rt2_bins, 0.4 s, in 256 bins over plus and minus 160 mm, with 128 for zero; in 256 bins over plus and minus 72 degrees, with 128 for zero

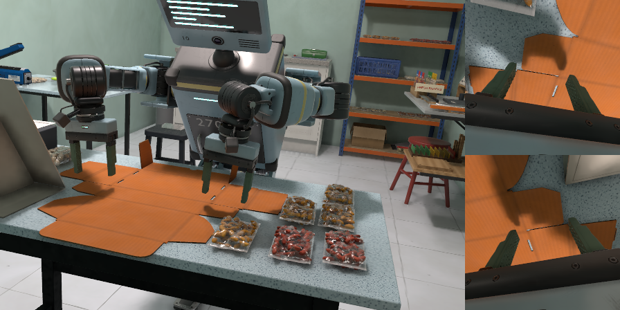R 678 -154 42, -1 8 -100, 0 -100 -8, 80. L 679 173 41, -1 -8 -100, 0 -100 8, 80. Base. Camera 1594 421 382, -93 -24 -26, -27 96 8

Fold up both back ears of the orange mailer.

0 132 126 126 128 128 128 70 132 129 127 128 128 128 69 128 128 128
